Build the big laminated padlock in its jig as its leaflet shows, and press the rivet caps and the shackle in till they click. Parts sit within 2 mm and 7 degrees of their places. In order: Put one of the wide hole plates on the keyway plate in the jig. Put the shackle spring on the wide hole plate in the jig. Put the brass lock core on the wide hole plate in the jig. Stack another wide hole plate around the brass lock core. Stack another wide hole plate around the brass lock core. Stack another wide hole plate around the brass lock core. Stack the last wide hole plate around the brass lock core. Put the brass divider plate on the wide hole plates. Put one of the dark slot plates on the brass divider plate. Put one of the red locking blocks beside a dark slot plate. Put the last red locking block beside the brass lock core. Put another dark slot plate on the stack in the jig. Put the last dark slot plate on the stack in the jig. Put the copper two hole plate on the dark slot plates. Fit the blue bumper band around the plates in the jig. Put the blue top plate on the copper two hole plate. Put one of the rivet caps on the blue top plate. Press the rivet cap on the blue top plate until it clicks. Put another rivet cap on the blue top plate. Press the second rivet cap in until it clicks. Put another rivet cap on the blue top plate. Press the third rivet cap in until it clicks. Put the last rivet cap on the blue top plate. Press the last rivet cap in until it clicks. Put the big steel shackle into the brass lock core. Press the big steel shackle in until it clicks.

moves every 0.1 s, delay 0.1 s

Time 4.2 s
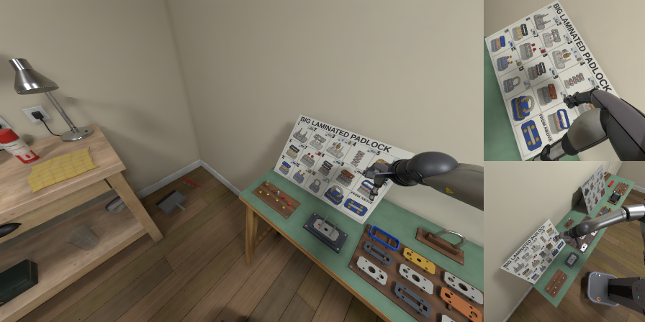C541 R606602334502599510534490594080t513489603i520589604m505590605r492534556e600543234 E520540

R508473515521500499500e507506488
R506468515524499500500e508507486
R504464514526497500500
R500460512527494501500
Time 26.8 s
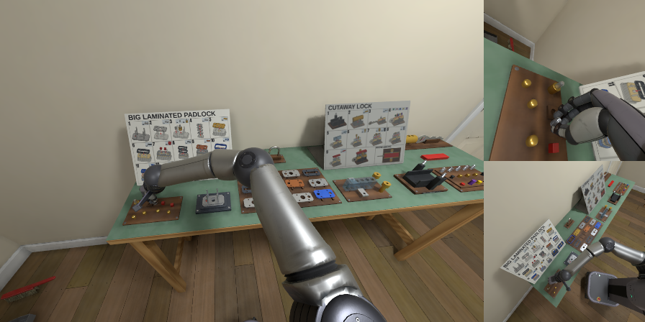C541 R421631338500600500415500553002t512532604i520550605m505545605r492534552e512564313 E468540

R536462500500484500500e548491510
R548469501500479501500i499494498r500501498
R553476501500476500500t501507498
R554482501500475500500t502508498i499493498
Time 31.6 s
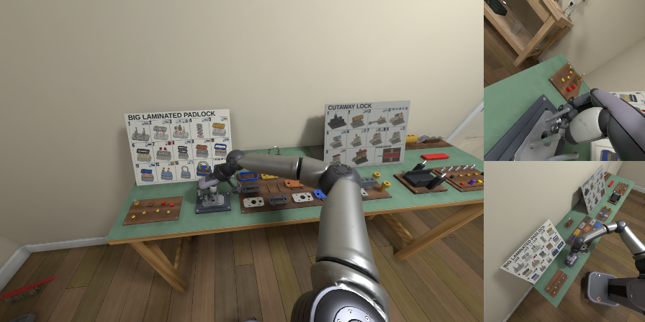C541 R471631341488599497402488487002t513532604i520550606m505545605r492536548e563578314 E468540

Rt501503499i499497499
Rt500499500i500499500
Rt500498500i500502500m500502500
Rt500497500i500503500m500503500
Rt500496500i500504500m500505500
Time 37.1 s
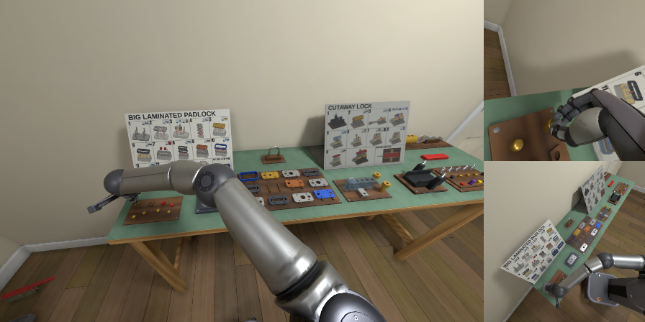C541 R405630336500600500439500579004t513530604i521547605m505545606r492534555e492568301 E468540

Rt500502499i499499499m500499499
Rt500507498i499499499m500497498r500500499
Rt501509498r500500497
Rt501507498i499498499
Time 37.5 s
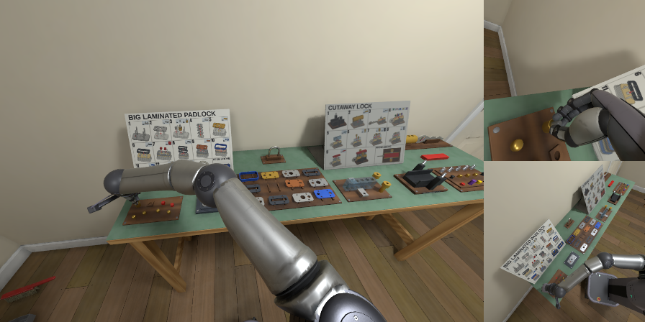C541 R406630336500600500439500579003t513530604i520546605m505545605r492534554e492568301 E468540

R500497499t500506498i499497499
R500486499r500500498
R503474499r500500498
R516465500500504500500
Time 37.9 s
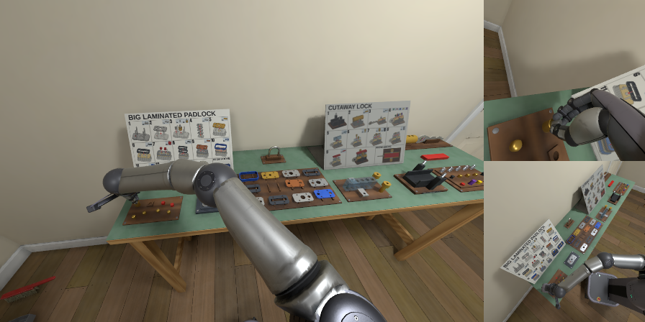C541 R406627336500600500439500579002t513531604i520547605m505545605r492534552e493567301 E468540

R533462500500509500500r500500498e531466510
R551468501500514500500e543462514
R564476502500517500500
R571483502499520500500t500507498i499496498m500496498r500501498
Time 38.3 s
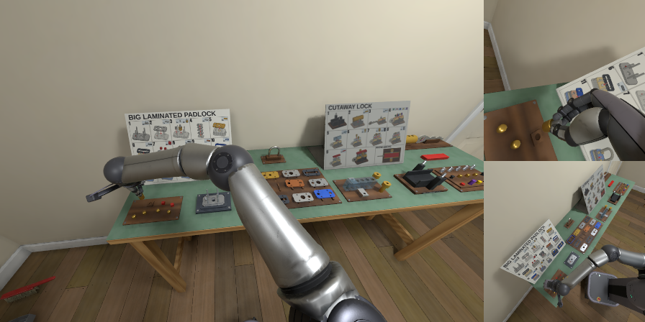C541 R418617337500600500449500586002t513531604i520547605m505545605r492534550e504555305 E468540

R573487502499522500500t500508498i499495498
R574488501499523499500t500508497m499495498e552473504
R574489501499524499500t500509497r500501499e552477501
R575490502500523499500e553482500
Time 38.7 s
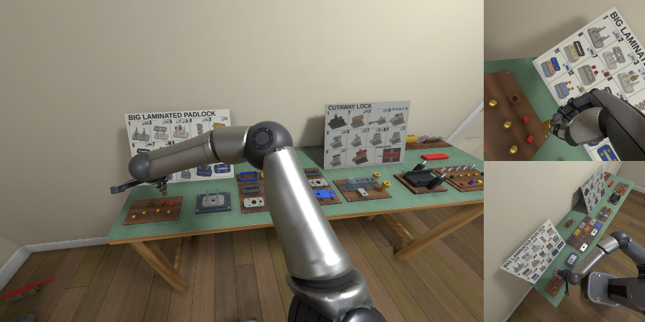C541 R441613339499600500471500596001t513531604i520546605m505544605r492535548e521546307 E468540

R575492502500523499500e553485498
R574496502500521499500
R570501501499518499500
R560504501499513499500
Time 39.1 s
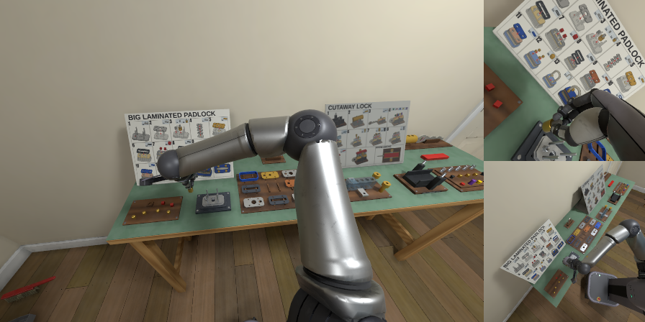C541 R464612340499600500494500600001t513531604i520546605m505544605r492535548e537541307 E468540

R547505500499509499500
R530503500
Rt500506498m500498499r500501499
Rt500505499i499496499r500501500
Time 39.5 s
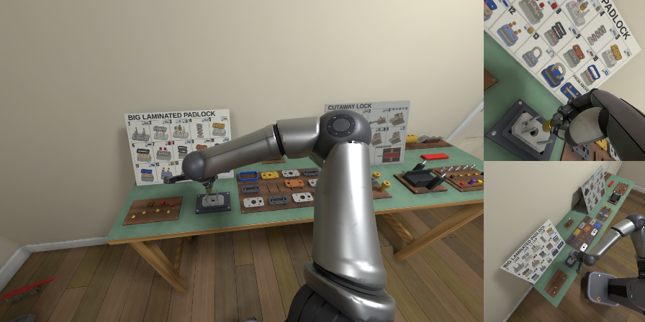C541 R476613341500600499501501600001t513531604i520546605m505544605r492536547e546541306 E468540

hold
Rr500500501
Rt500506498
hold
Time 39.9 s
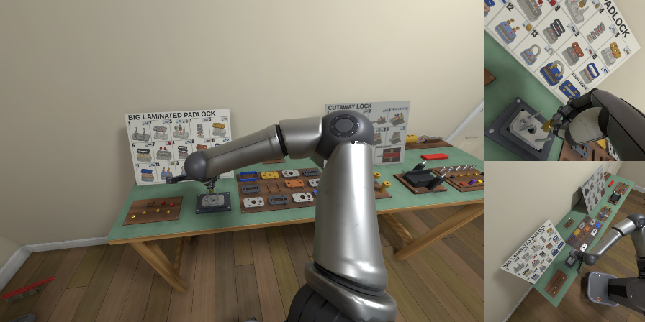C541 R477613341500600499502501600002t513531604i520546605m505544605r492536548e547541306 E468540

hold
hold
R499499500
hold
hold
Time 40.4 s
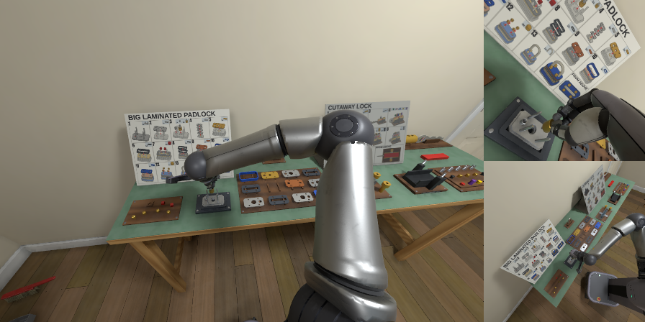C541 R477613341500600499502501600001t513531604i520546605m505544605r492536548e547541306 E468540

hold
hold
R498499499501501500500
R497500499
R497501499501502500500
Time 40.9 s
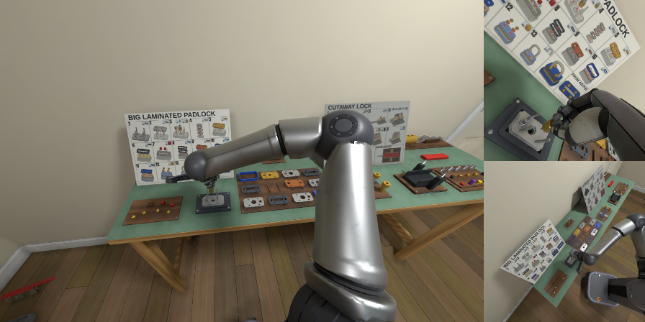C541 R477613341500600500502500600001t513531604i520546605m505544605r492536548e546541306 E468540

R498504499m501499499
R499505499e499505503
R499506499
R499506499
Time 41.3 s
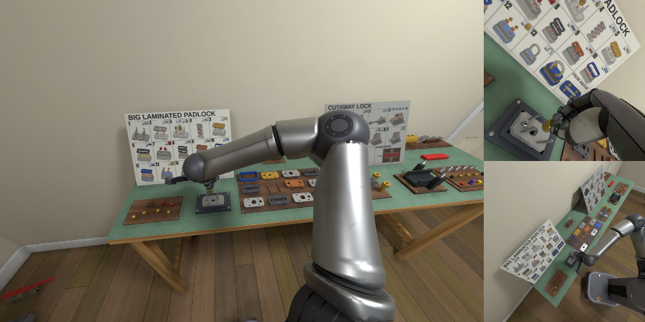C541 R476615341500600500503500600002t513531604i520547605m506545605r492536548e545542306 E468540

R499506499
R499507499
R500507499
R500507499
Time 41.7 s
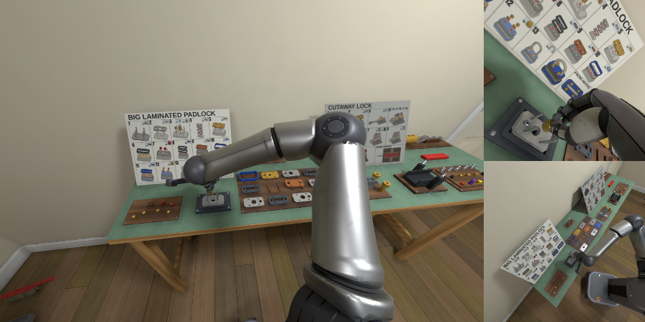C541 R476617341500600500503500600002t513531604i520547605m506545605r492536548e545543307 E468540

R500507499
R499506499
R499506499
R499506499
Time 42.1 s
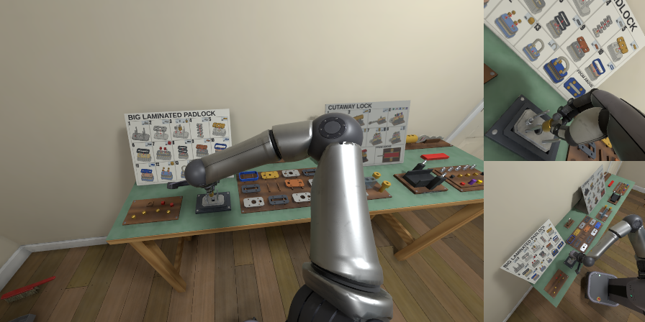C541 R476619341500600500503500600002t513531604i520547605m506545605r492536548e544544308 E468540

R499507499
R500507499
R500507499
R499506499
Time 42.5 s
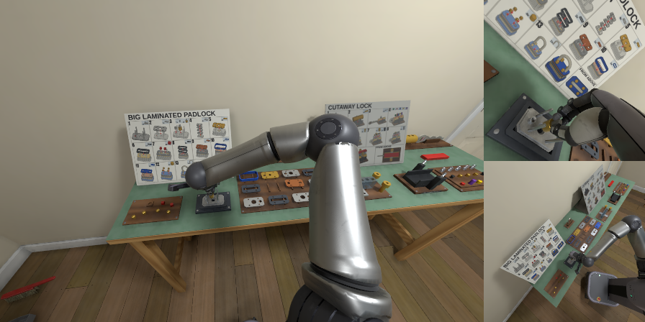C541 R476622341500600500503500600002t513531604i520547605m506545605r492536548e543544308 E468540

R499506499
R499506499
R500506499
R500506499
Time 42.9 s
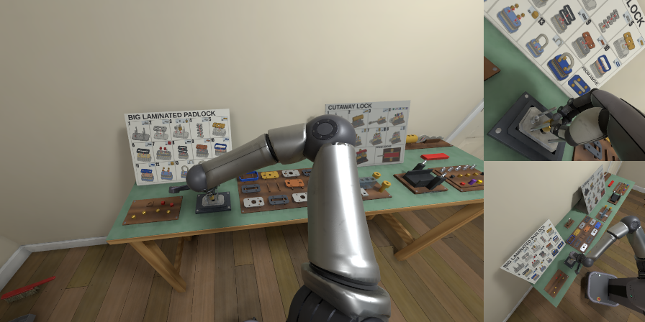C541 R476624341500600500503500600002t513531604i520547605m506545605r492536548e543545309 E468540

hold
R499503499
R500502499
R500501500
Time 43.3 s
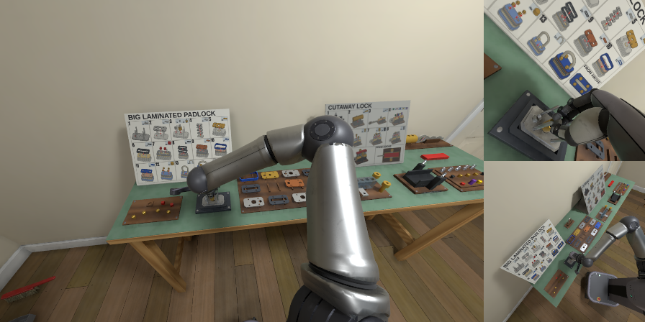C541 R476625341500600500503500600002t513531604i520547605m506545605r492536548e542545309 E468540

R501501500
R500502500
R499502499
R499502499
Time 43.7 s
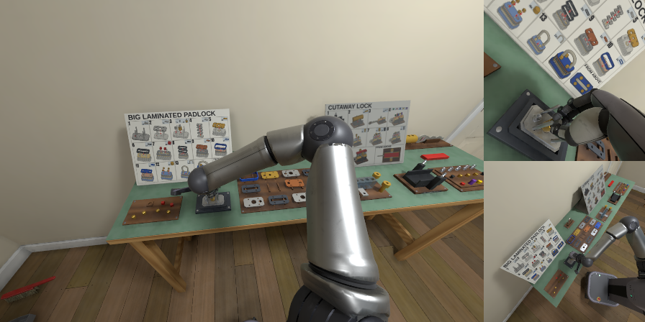C541 R476626341500600500503500600002t513531604i520547605m506545605r492536548e542546309 E468540

hold
hold
hold
Rt500504499i499497499
Rt500501500i500499500m500499500
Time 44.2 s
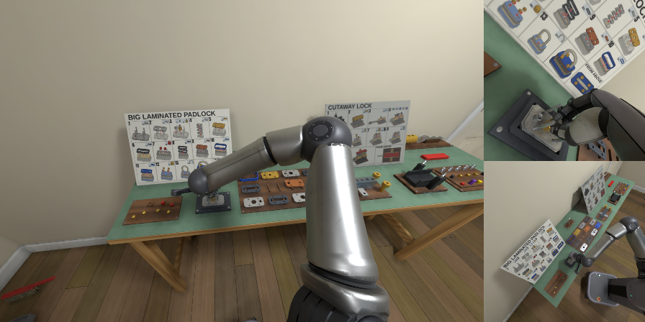C541 R476627341500600500503500600002t513531604i520547605m506545605r492536548e542546309 E468540

Rt500499500i500501500m500501500
Rt500498500i500502500m500502500
Rt500497500i500503500m500504500
Rt500496500i500504500m500505500
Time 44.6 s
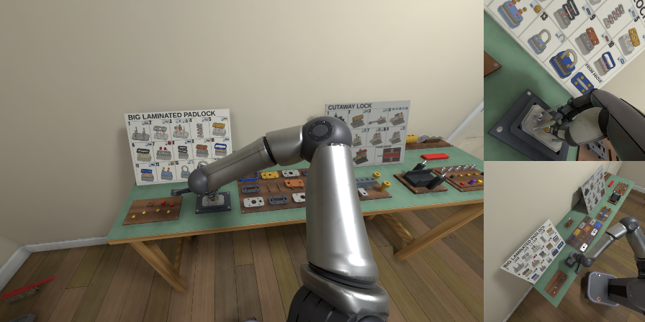C541 R476627341500600500503500600005t513529604i520548606m506546605r492536548e542546309 E468540

Rt500495500i500506500m500507500r500499503
Rt500497500i500504500r500498505
Rr500498506
hold
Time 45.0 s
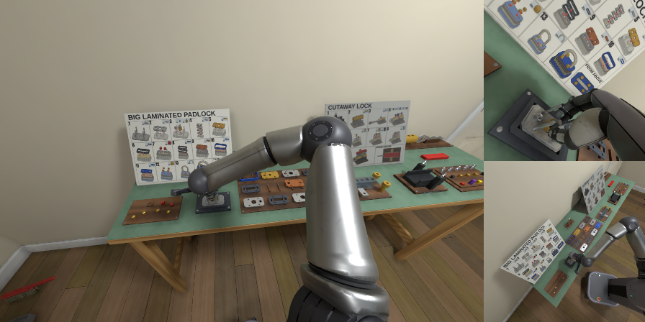C541 R476626341500600500503500600016t513525604i520554606m506553605r492535551e542546309 E468540

R499498499r500500503
R499489498
R502479498t500496500i500504500m500504500r500500501
R515474498500499500500t500488500i500512500m500512500e527494493
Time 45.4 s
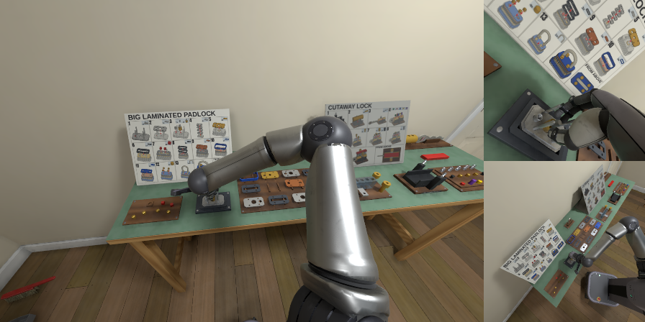C541 R476625341500600500503500600016t513525604i520554606m506554605r492534555e543545308 E468540

R532477498500497500500t500484500i500516500m500516500
R548487498500495500500m499514500
R558499498500493500500
R561509497500491500500m500502500
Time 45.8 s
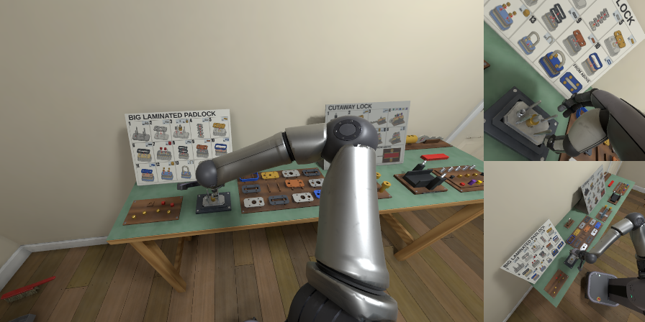C541 R489619342500600500499500600048t512509604i520570606m505570605r492534555e559546305 E468540

R560516497500491500500e574543479
R557519496500491500500e572559476
R552520497500492500500e568583473
R543518496500494500500e555594472
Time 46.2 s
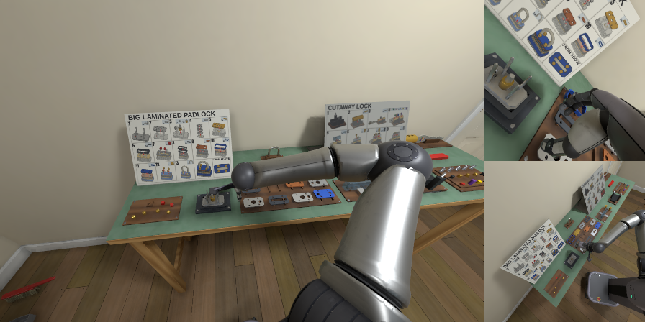C541 R506623342499600500491500600049t513508604i520570606m506570605r492534555e582562299 E468540

R533516497500496499500e537592474
R521511497e521566480
hold
hold
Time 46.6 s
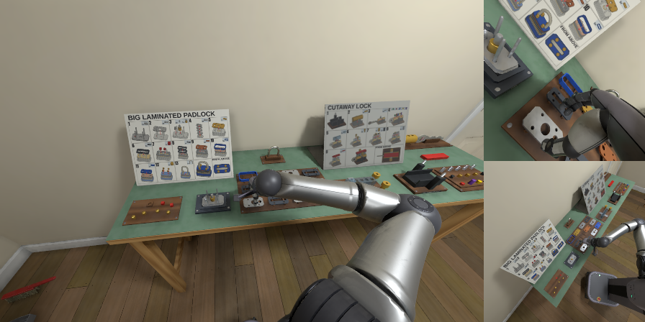C541 R516628341499600500486500599049t513508604i520570606m506570605r492534555e592586292 E468540

hold
hold
hold
R500506500500501500500
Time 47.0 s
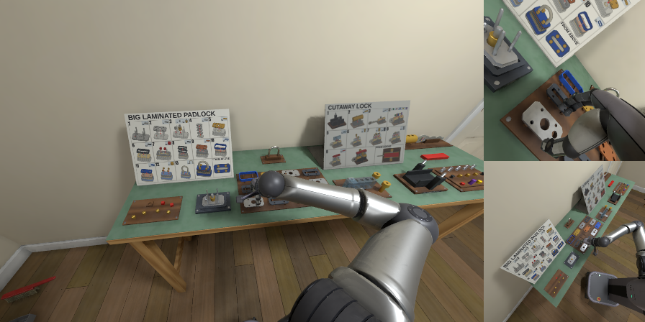C541 R517628341500600500486500599049t513508604i520570606m506570605r492534555e592587292 E468540

R500513499
R500518499500501500500
R499518499
R499512499
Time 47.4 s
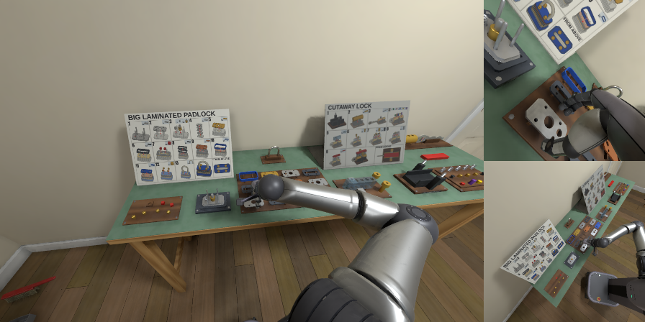C541 R517633341500600500487500599049t513508604i520570606m506570605r492534555e592587291 E468540

Rt500505500i500497500m500496500
Rt500506500i500496500m500495500
R499501500m500495500
Rt500501500i500499500m500499500
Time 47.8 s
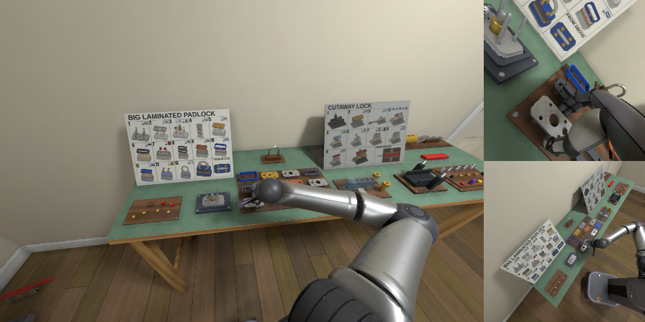C541 R517635341500600500487500599041t513513604i520567606m506566605r492534555e592587292 E468540

Rt500507499i499496499m500497499r500500499
Rt501515498i499492499m500493499r500500497
Rt502523495i499489498m499489497
Rt501516497i500492499m499492498
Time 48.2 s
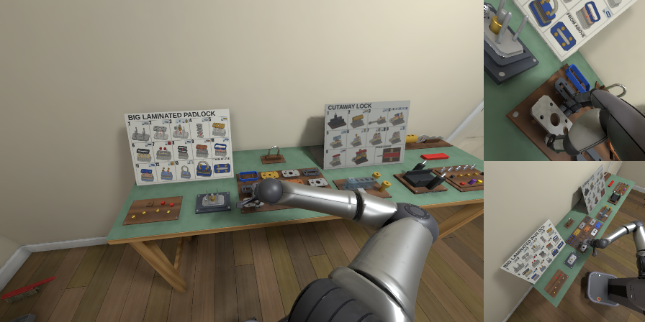C541 R517635341500600500487500599035t513516604i520564605m506564605r492534553e592586292 E468540

R499497499t501519495i499490498m499490497r500500498
R498487500t501521495i499489498m500488497r500500498
R496476500500498500500t502522494i499488498r500500498e499493502
R489471500500486500500r500500498e500494501
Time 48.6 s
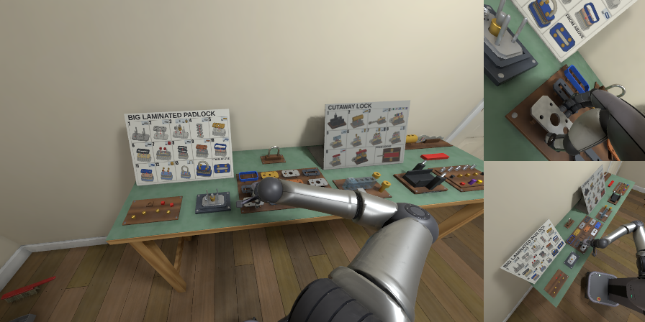C541 R517632341500600500487500599034t513516604i520564605m505564605r492534551e592586292 E468540

R481473500500472500500i499489498r500500498
R477479500500460500500
R476483500500453500500t501522494r500501498
R476486500500450501500
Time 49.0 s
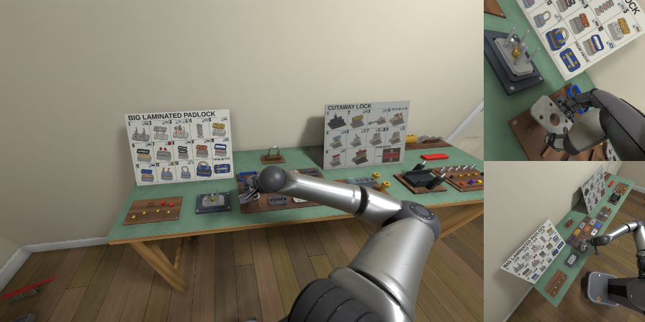C541 R510625341501600499447501585034t513517604i520564605m505564605r492535548e592585292 E468540

R477488500501449501500
R478489501501448501500
R479490501501448501500r500501499
R480490501501448501500
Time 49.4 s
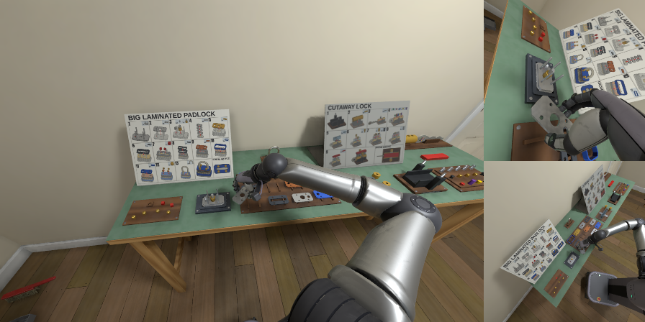C541 R504622341501600499413501549034t512517604i520564605m505564605r492535548e590578295 E468540

R480490501501449502500
R480490501501449502500
R479491501500448502500
R478492500500448501500
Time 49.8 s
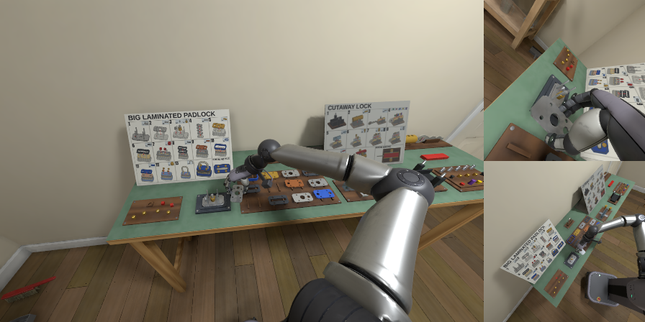C541 R499620341501600500400501495034t512517604i520564605m505564605r492536547e580566302 E468540

R477493499500448501500
R477495499500448502500
R477496499500448502500
R477497499500448501500e442501525
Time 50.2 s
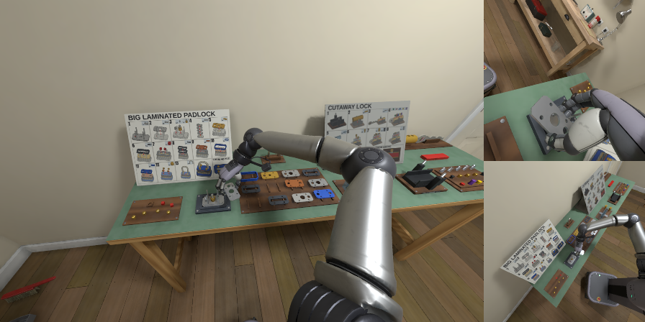C541 R492618341501600500418500442034t512517604i520564605m505564605r492536547e564561310 E468540

R476498499500448501500
R475499499500448501500
R474500499500448501500
R473500498500449500500
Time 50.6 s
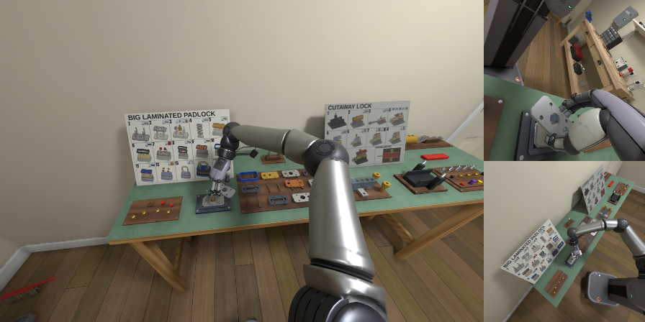C541 R485618342500600500463500407034t512517604i520564605m505564605r492536547e545562316 E468540

R472501498500452500500
R473502498500462500500
R475502498500474500500
R482501498500485500500
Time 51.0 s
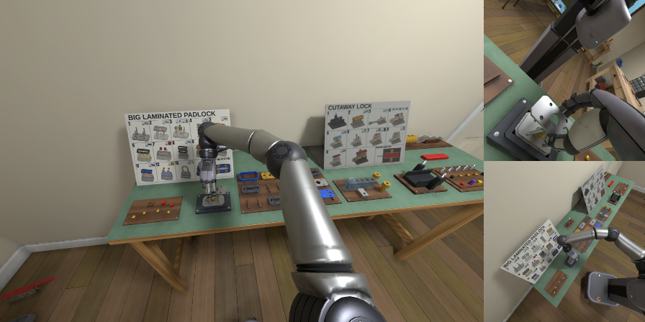C541 R477618341500600499507499400034t512517604i520564605m505564605r492536547e526565316 E468540

hold
hold
hold
R499499499501500500500
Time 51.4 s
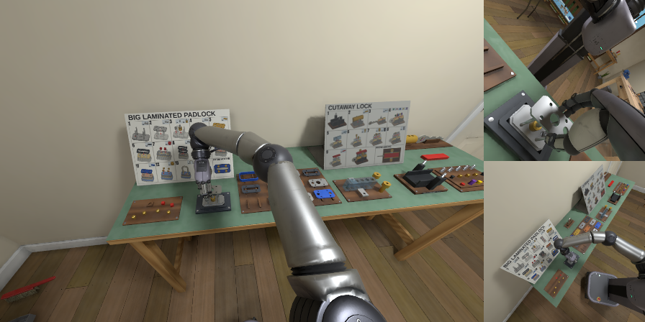C541 R474619341500600500513500401034t512517604i520564605m505564605r492536547e522566316 E468540

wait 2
R501499499501501498500
R502500499501501497500
R502502499501501497500
R501504499
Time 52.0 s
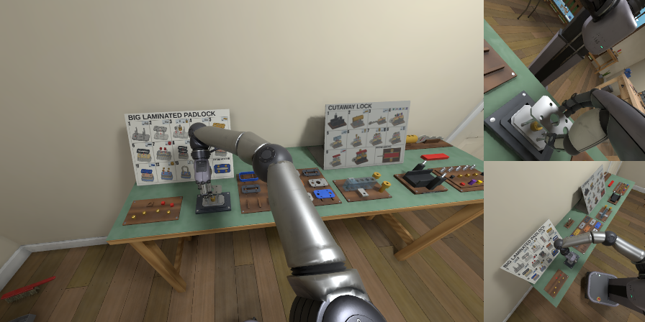C541 R475619341502600501512500401034t512517604i520564605m505564605r492536547e522566316 E468540

R500506499
R500506499
R500506498
R500506498
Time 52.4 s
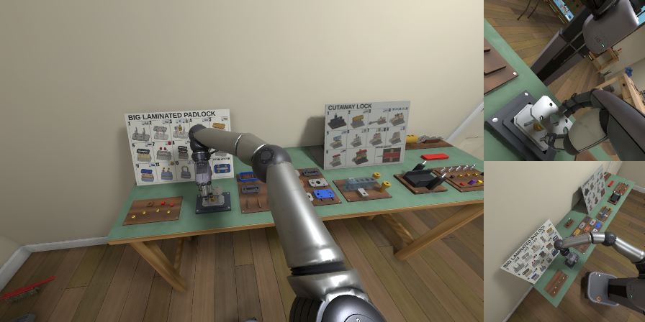C541 R475621341503600501512500401034t512517604i520564605m505564605r492536547e522566316 E468540

R500507498
R500507499
R499507499
R499507499
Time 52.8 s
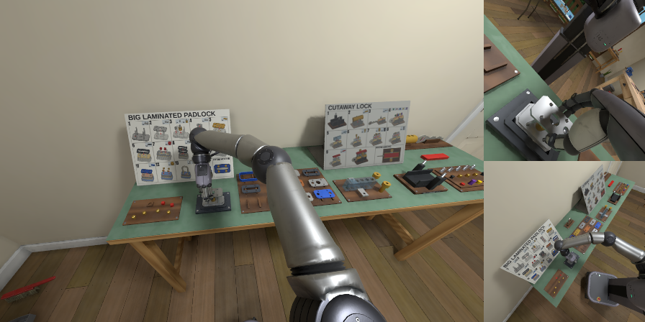C541 R475624341503600501512500401034t512517604i520564605m505564605r492536547e522567316 E468540

R499507499
R500506499
R500506499
R500506499
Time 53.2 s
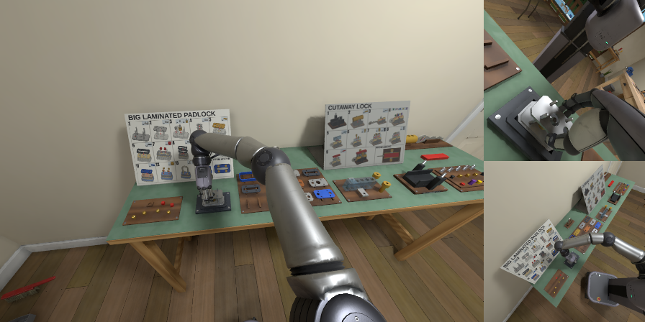C541 R475626341503600501512500401034t512517604i520564605m505564605r492536547e521568316 E468540

R500507499
R500507499
R500507499
R500507499
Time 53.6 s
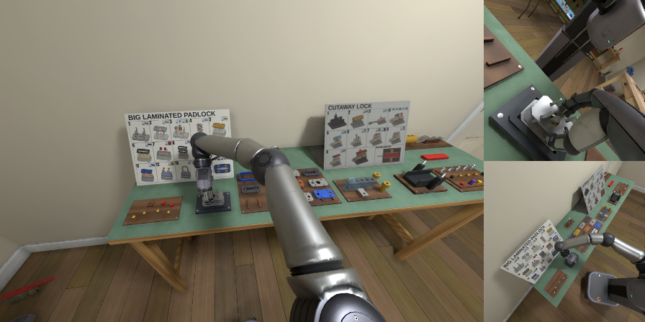C541 R475629341503600501512500401034t512517604i520564605m505564605r492536547e521570317 E468540

R500506499
R500506499
R500506499
R500506499
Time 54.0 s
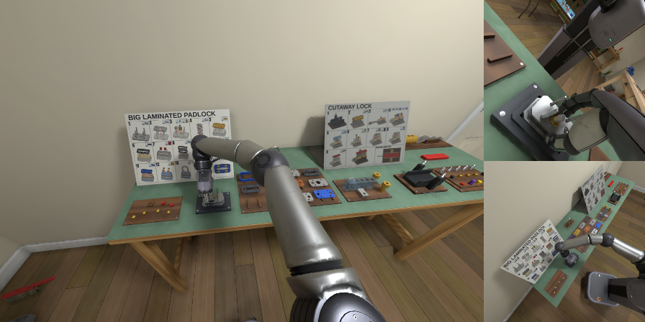C541 R475631341503600501512500401034t512517604i520564605m505564605r492536547e521571317 E468540

hold
R499502499
hold
hold
